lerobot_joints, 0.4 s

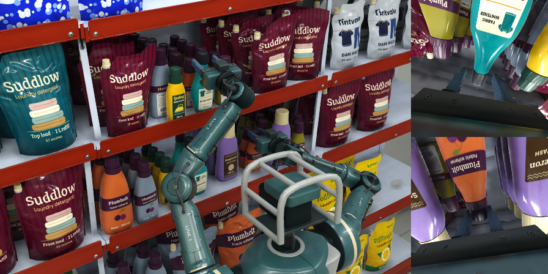R joints 93 67 -60 126 34 -72 62, 527 -291 1198, 100 -7 -5, 7 100 0, 32. L joints 137 -3 -53 59 33 -83 46, 461 -26 1543, 98 -10 14, 11 99 -1, 58. Torso joints 284. Base. Camera -830 854 2121, 73 -50 -47, -56 -83 0
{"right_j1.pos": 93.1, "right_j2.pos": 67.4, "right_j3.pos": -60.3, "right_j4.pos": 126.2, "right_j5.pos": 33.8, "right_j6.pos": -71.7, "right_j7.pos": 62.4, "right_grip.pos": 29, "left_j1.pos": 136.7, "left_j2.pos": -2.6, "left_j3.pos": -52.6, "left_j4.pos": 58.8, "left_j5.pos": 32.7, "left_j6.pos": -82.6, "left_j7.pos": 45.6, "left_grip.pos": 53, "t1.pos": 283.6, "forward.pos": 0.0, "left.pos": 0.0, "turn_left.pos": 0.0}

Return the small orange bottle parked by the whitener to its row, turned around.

{"right_j1.pos": 92.3, "right_j2.pos": 67.9, "right_j3.pos": -60.5, "right_j4.pos": 126.9, "right_j5.pos": 33.1, "right_j6.pos": -71.4, "right_j7.pos": 63.2, "right_grip.pos": 0, "left_j1.pos": 136.5, "left_j2.pos": -2.8, "left_j3.pos": -54.0, "left_j4.pos": 56.2, "left_j5.pos": 33.2, "left_j6.pos": -79.6, "left_j7.pos": 45.4, "left_grip.pos": 53, "t1.pos": 283.3, "forward.pos": 0.0, "left.pos": 0.0, "turn_left.pos": 0.0}
